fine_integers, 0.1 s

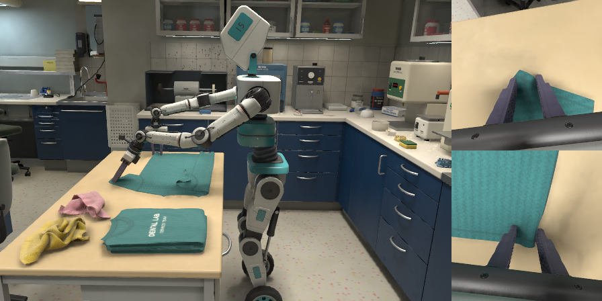R 620 -287 814, 0 0 -100, 100 0 0, 37. L 737 199 819, 55 -1 -84, -1 -100 0, 35. Base. Camera 203 1936 1442, 0 -97 -26, -100 0 2
61962,-28667,81441,-22181,-22207,34,3703,73738,19940,81873,30056,-131,8979,3517,0,0,0

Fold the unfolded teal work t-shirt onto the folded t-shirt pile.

61660,-28667,81042,-22198,-22208,22,3404,73747,20035,81479,30119,1,8855,3117,-6,-2,0
